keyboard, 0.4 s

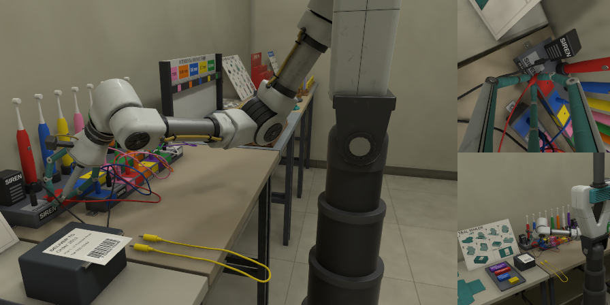R -395 343 735, -62 76 19, -11 -32 94, 18, tips 0 -16 199, 14 8 200, -13 8 199. Base. Camera 391, 0 31 95, 100 1 0

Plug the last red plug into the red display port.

> d2 f3 i3 j10 z3 thumb 0 -1 0 index 0 1 0
